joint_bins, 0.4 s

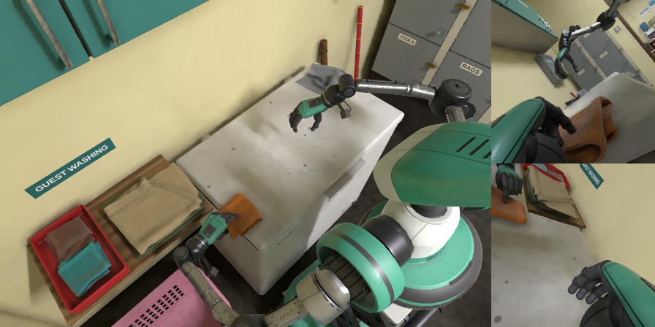R joints 90 55 -82 106 92 -53 -7, 517 -102 1001, 5 6 -100, 56 83 8, 49, tips 15 15 124, 21 79 125, 4 79 125, -13 80 121, -28 81 109. L joints 12 58 -16 76 144 -79 -103, 428 302 856, 15 -67 -72, -17 70 -69, 23, tips 15 -22 124, 15 -75 126, 6 -43 74, -10 -40 66, -21 -39 60. Torso joints 261. Base. Camera 6 502 1906, 47 -31 -83, -59 -80 -4

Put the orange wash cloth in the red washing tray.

128 128 128 128 128 128 128 131 128 128 128 128 128 128 128 128 128 128 128 128 128 128 128 127 130 129 134 127 132 130 0 131 96 115 133 160 114 128 128 124 128 128 124 129 127 124 128 128 128 128
